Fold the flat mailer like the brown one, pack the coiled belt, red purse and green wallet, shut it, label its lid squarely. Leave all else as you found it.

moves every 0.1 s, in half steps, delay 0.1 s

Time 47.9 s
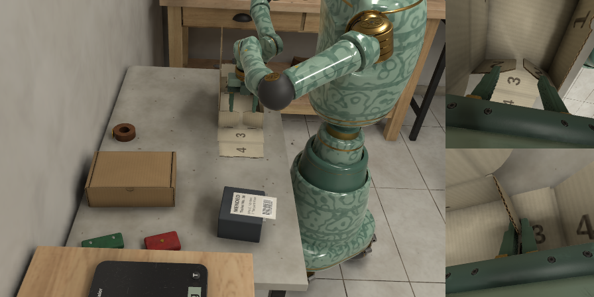C539 R516726618444583501501500600008e542657686 L522712561500600501600500502065e536648490

R502518500500500498497
R500516500500500500504
hold
R500516502500500500500
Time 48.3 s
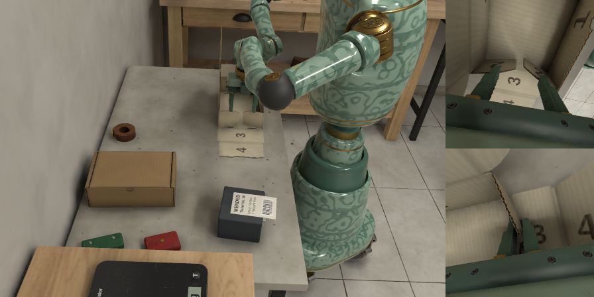C539 R516726618445583500501500600011e542657686 L522712561499600501600501502065e536648490

hold
hold
R500494502500500500518 L500520494
R502470502 L498520490
R504438500 L498520486
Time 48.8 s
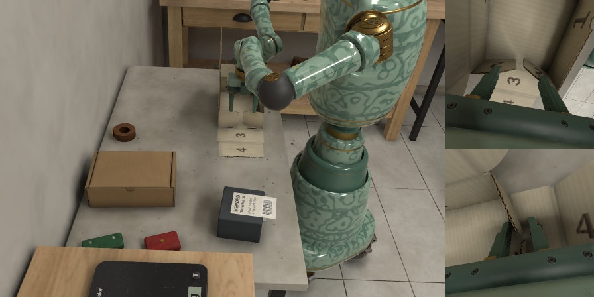C539 R516723618445584500501500600029e542656687 L522712560500600501600500502065e536648490

R510420498e488456506 L496520484
R510416498502498500500e484448502 L496522486
R512424506500498496483 L496522488
R517454534491500480500 L498522490
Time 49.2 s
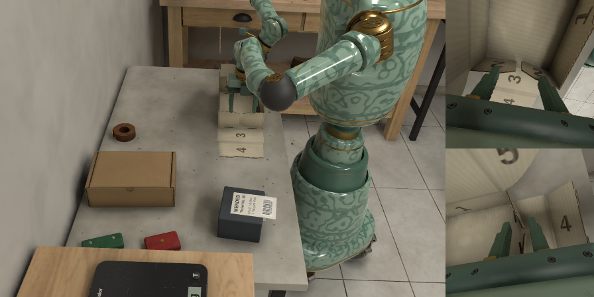C539 R519705618445584499500501600021e540646689 L522712559499600501600501502065e537648488

R522482565485500462479
R522496581479496455500
R518500584475494455500
R510506582475492459500
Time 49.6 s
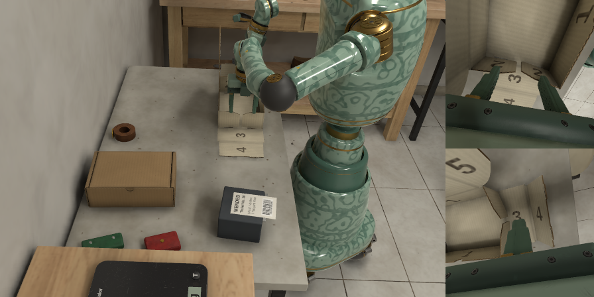C539 R524703633470595488500513599000e553640706 L522712559499600501600501502065e537648488

R504512578473492465500
R500528568467492471500
R497546554463492477500
R497550530468496487500
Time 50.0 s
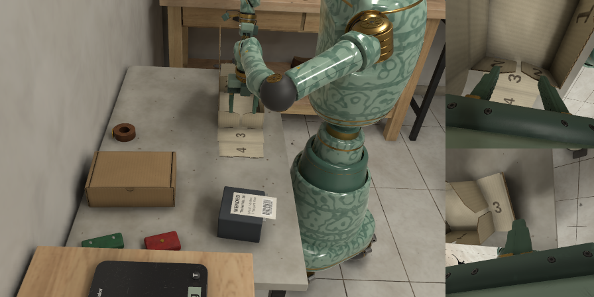C539 R525709650497592461500539592000e575638720 L522712559499600501600501502065e537648488

R496546510476498497500
R498528498488498500500
R498510498496500500500
hold
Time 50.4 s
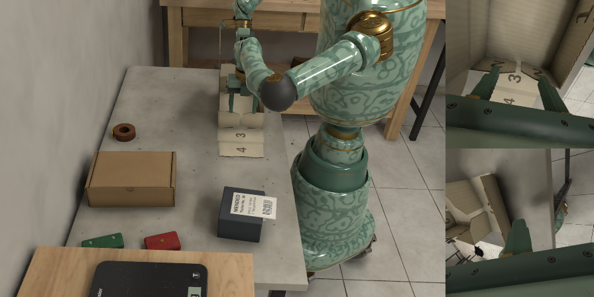C539 R524716652499587450500550587000e577640721 L522712559499600501600501502065e537648488

hold
R500500498
hold
R500494496504494502510
R500484492510482506509
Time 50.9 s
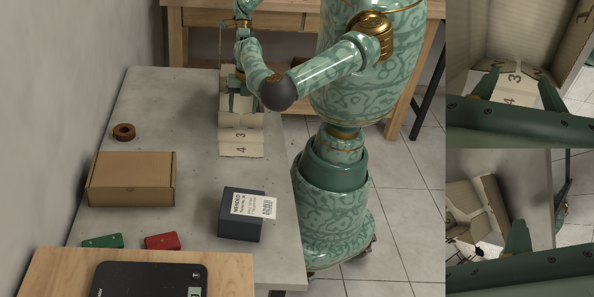C539 R525715652499587451499549587003e577640721 L522712559499600501600501502065e537648488

R502470486516468508518
R503458480522456511500
R503458476524450513518
R503464474522446511500
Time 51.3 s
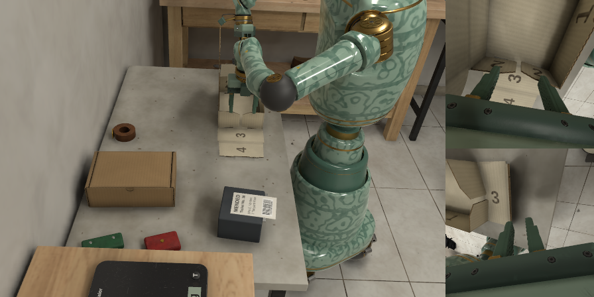C539 R526707648504594466468534588031e571638718 L522712559499600501600501502065e537648488

R499474470520444511507
R497484464516444512500e443490467
R495492460512444512506
R493496458512444512500
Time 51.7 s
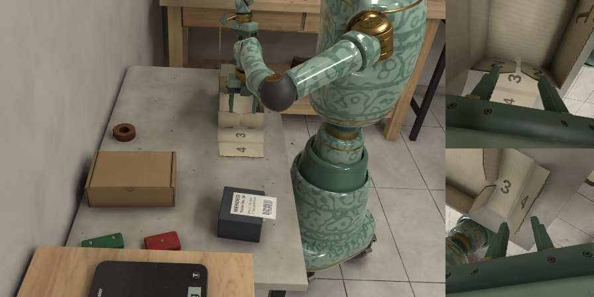C539 R526703642507598479434520573044e562637713 L522712559499600501600501502065e537648488

R493500458512444510506
R493500456512442510500
R491498456510444510506
R491498458510444512500
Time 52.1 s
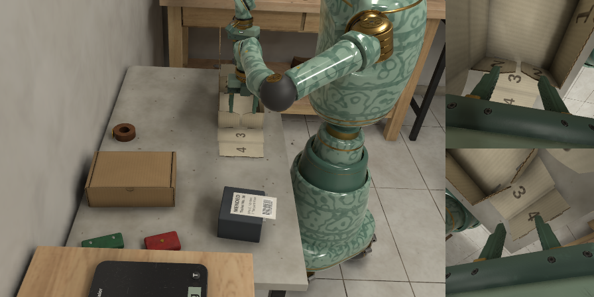C539 R524702631505600493406507533056e548637701 L522712559499600501600501502065e537648488

R491516462510448510504
R487542468508458508500
R487556476504472506500
R492556490
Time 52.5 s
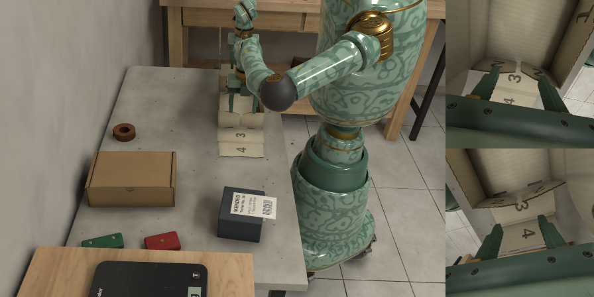C539 R522710624499600500400499501060e541642693 L522712559500600501600500502065e537648488

R494542484500498500477
R493518460
R494502440500502500493
R496500436
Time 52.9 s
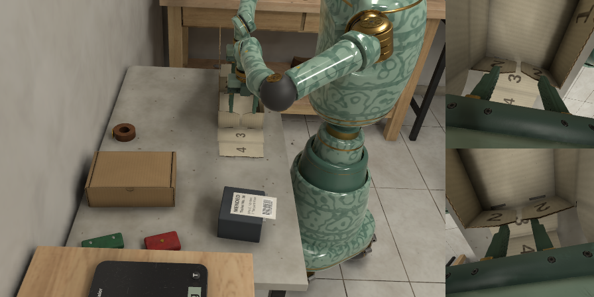C539 R521715616500600500400500500051e538646685 L522712559499600501600501502065e537648488

R498500440500500500539
R499500448
R499500458500500500528
R499500466
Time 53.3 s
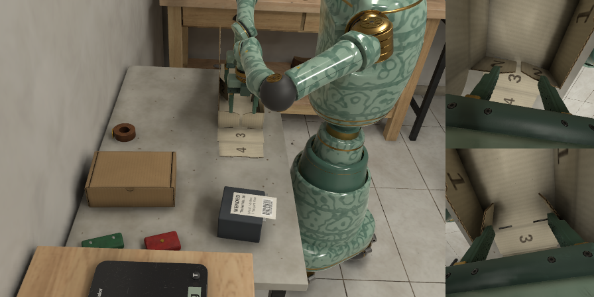C539 R521715605499600501400499501110e533646675 L522712559499600501600501502065e537648488

R497502476
hold
hold
hold
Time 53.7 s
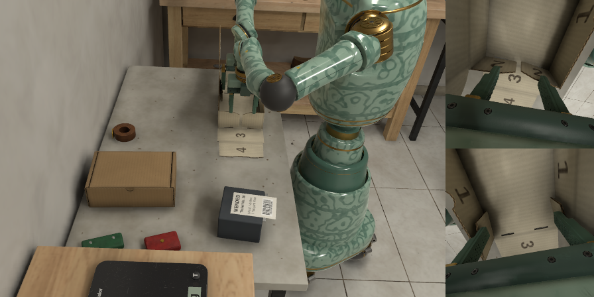C539 R521715602499600501400499501110e532647672 L522712559499600501600501502065e537648488

R498500510500500500490
R499500528500500500490 L498522494
R499500544500500500490
R499500550500500500460
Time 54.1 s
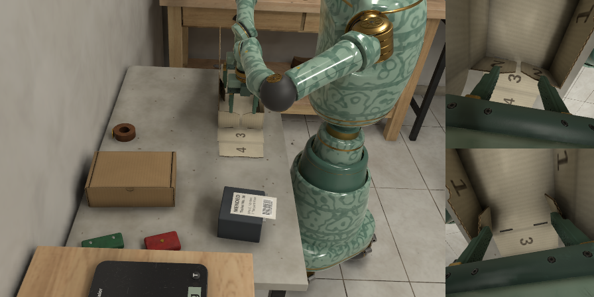C539 R521715608499600500400499501089e534646677 L522712559499600501600501502065e537648488

R501492552500500500490
R501478558
R503460550500500500460
R509442532500500498460
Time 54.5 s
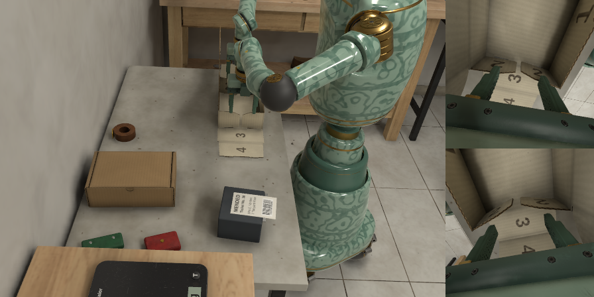C539 R522710620499600500400499501071e539642689 L522712559499600501600501502065e537648488

R509444524502514498460
R509466528502540500478
R509484534500556498474
R507490536500560498500
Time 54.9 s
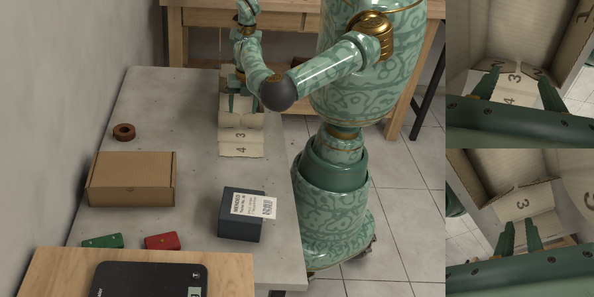C539 R524701627499600500403499526007e542635696 L522712559499600501600501502065e537648488

R507492536498562496493
R505496536494560494500
R503502538490560494500
R501508538488558492500
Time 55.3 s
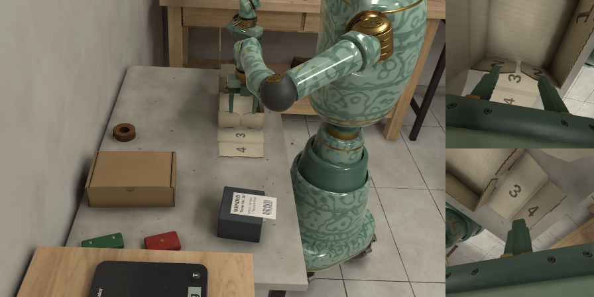C539 R526700635501600495426504567000e550633705 L522712559499600501600501502065e537648488

R497510538484558490500
R495512536482556488500
R495514538480556489500
R495514538480558491500
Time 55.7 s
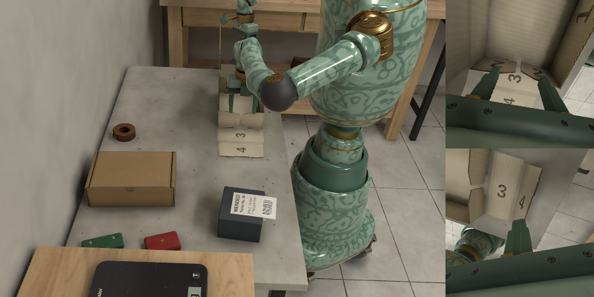C539 R526703644503598479463520591000e563635714 L522712559499600501600500502065e537648488

R495520536478554491500
R493536532470548489500
R495546524468534491500
R496550512472516497500
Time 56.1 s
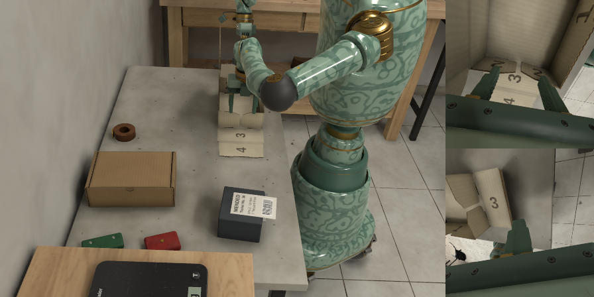C539 R525710651500591458499542591000e575638720 L522712559499600501600501502065e537648488

R498538500480504501500
R498518498
R498504498498500500500
hold
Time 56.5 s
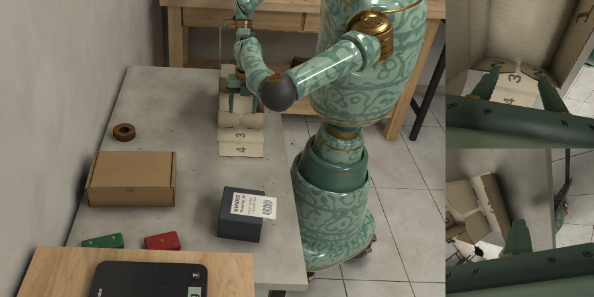C539 R525716652499587450500550587000e577640721 L522712558499600501600501502065e537648488

hold
R498512486494500500500
R499528472486500500500
R499538462486500500500
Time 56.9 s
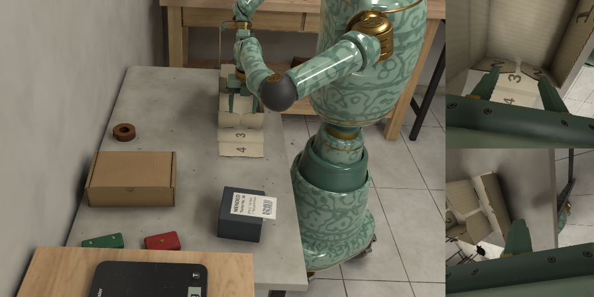C539 R525719649499584446500554584000e576642720 L522712558499600501600500502065e537648488

R497538456490500500500
R497530456494500500500
R499520462
R499508472
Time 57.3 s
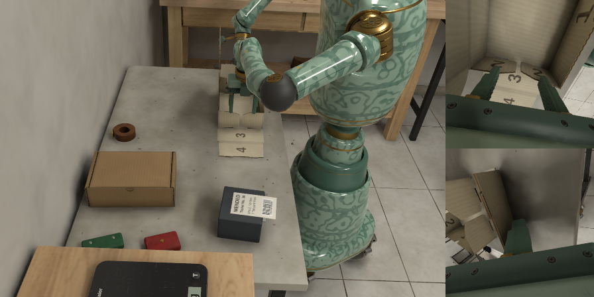C539 R525725640499581441500559581000e571648716 L522712558499600501600501502065e537648488

R498496482
R498486486
R498482488500500500510
R498478488
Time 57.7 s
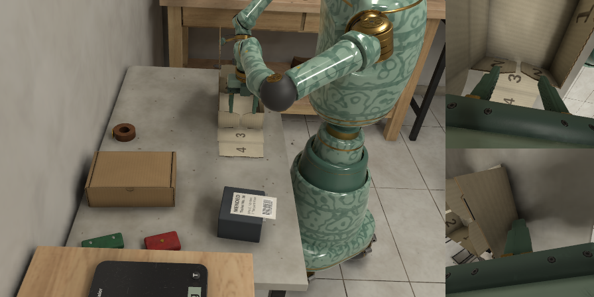C539 R525723637499581442500558581009e570647716 L522712558499600501600501502065e537648488

R498474486500500500521
R498472488504500500500
R500468486508500500522
R499460476508500500500
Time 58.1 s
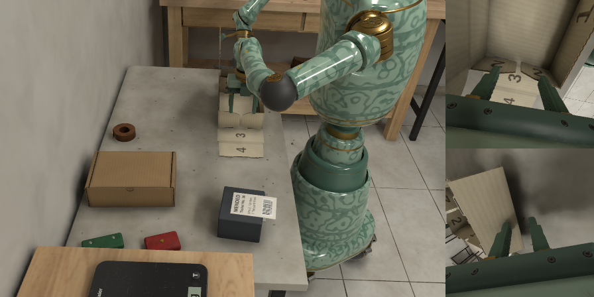C539 R525718635498582443500557582044e570645716 L522712558499600501600501502065e537648488

R499456464508500500503e470478489
R497462444508500500500
R496472430506500498500
R499484452
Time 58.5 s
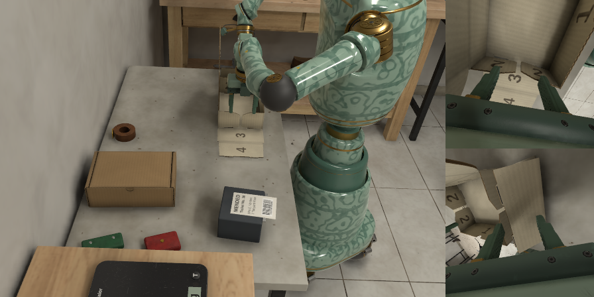C539 R525709625498586448500552586055e563642714 L522712558499600501600501502065e537648488

hold
R498500498
L498522496498500498500
hold
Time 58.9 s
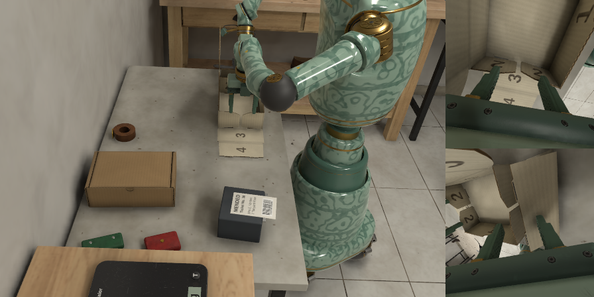C539 R525708621499586449501551586055e559642710 L522712558500600501600500502065e536648488

hold
R498508504522500499491
R498516510544498499475
R498522518558498499500 L498522494
R499522528568500500484
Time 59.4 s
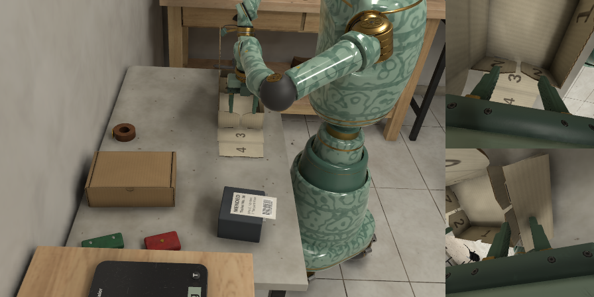C539 R525710623500595468500532595030e549638703 L522712558500600501600500502065e536648488

R497518536566500500500
R497514536556500501495
R497508530534500501500
R496500518512500500492
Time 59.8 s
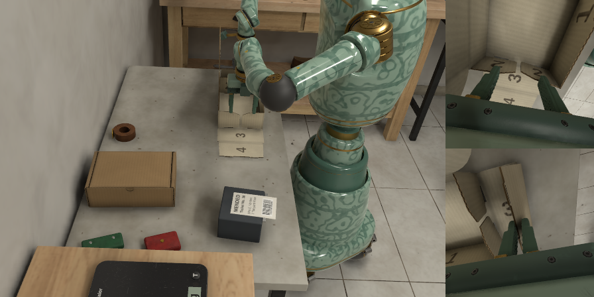C539 R525714630499599512501488599008e538632690 L522712558500600501600500502065e536648488

R498500508
R498500498
R498494496
R498486494
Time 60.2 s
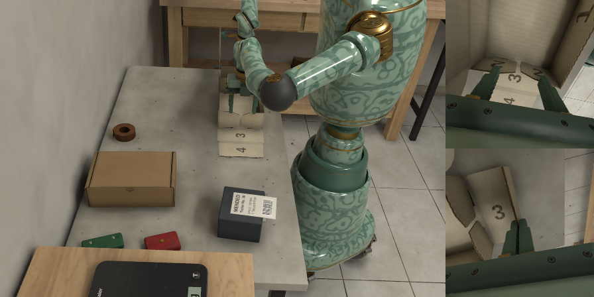C539 R525713633499599514501486599002e538631690 L522712558500600501600500502065e536648488

R498478488502500500500
R500472482504500500500
R499468476504500500500
R499466470504498500500
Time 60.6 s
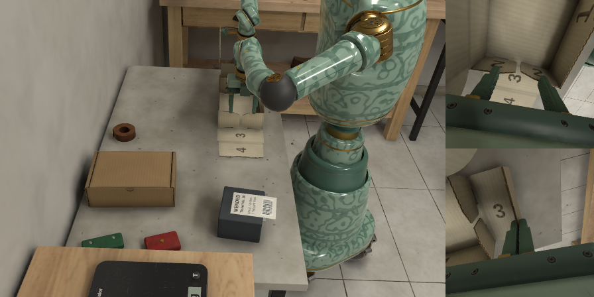C539 R525708630499598518501482598002e535626685 L522712558500600501600500502065e537648488

R497470464504498500500
R497476464504500500500
R497482466502498500500
R497490470500498500500
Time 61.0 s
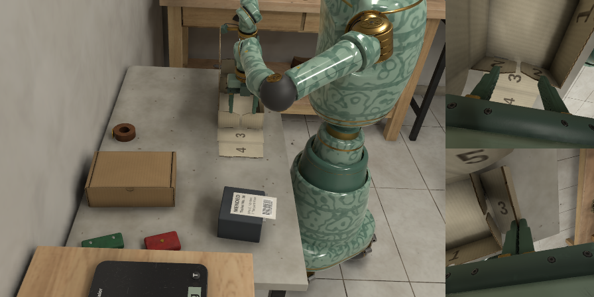C539 R525701624500597525501475597002e532620676 L522712558500600501600500502065e536648488

R497496480
hold
hold
hold
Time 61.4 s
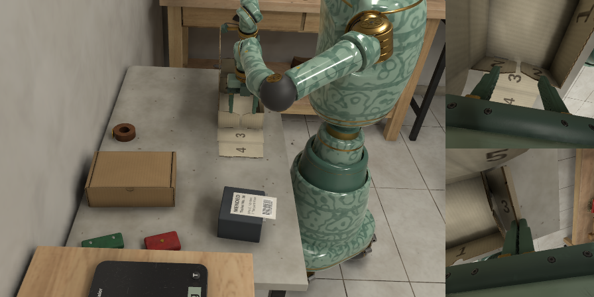C539 R525700622500597526501474597002e531618674 L522712558500600501600500502065e536648488

R498506498494500500514
R498504504490500500536
R498498514484498500500
R499488526478498501500
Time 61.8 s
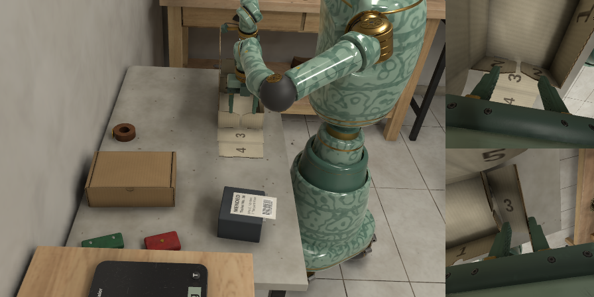C539 R525700623500598522501478598038e533620679 L522712558500600501600500502065e537648488

R499480540472500501500
R499476552464500501470
R500488566456500499500
R500506572448500499479
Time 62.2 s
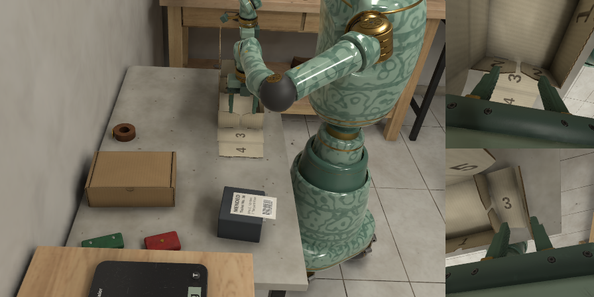C539 R525696633499600498501502600007e550625705 L522712558500600501600500502065e537648488

R498538564446500499500
R497566548448500499500
R496582518460500501500
R496582492474500503500
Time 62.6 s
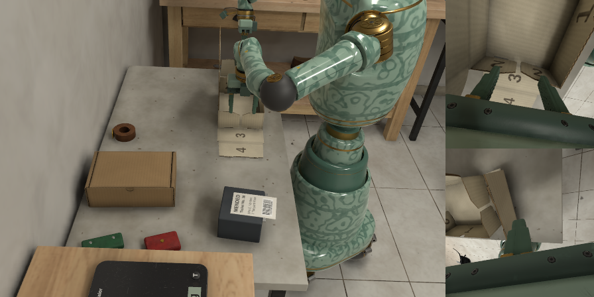C539 R525706646499591459501541591000e572637719 L522712558500600501600500502065e537648488

R496566480486500500500
R498544482492500500500
R500522488
hold
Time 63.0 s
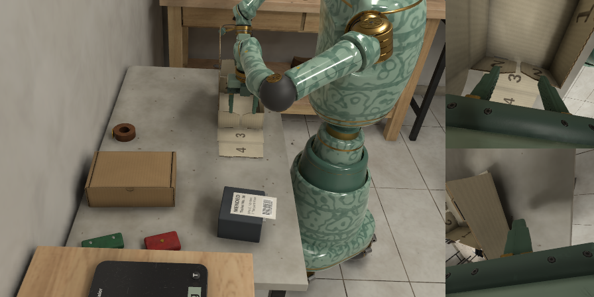C539 R525719643499587450500550587000e571642718 L522712558500600501600500502065e536648488

hold
hold
R498522486504500500500
R497540474508500500500
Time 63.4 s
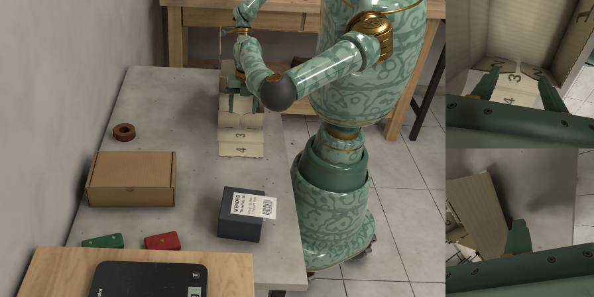C539 R525721641499587451500549587000e570643717 L522712558500600501600500502065e537648488

R497536468508500500500
R499520470506500500500
R499506476502500500500
R497494480498500500500
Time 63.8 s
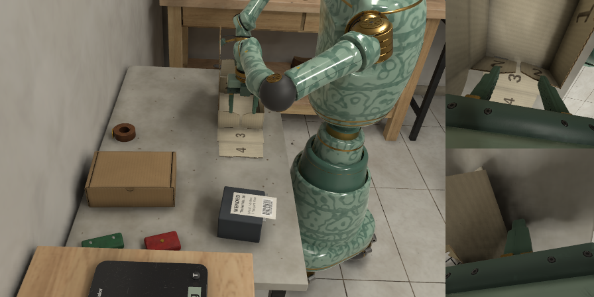C539 R525726635499589455500545589000e564646713 L522712558500600501600500502065e536648488

R498484484
R498478484
R499472478e488484496
R499468472
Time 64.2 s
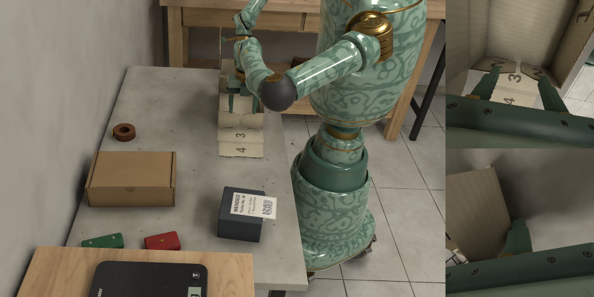C539 R525721632498589454500546589000e562644712 L522712558500600501600500502065e537648488

R499468464
R497470458
R497476454496500498500
R497484456490500498511
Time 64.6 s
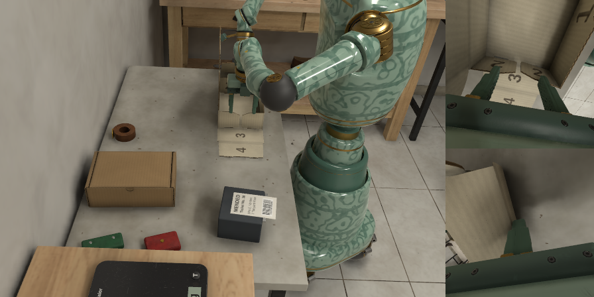C539 R525714623499588453501547588000e557643709 L522712558500600501600500502065e537648488

R499482464478498501500
R499480474470500501526
R497482478
R497490472498500500515
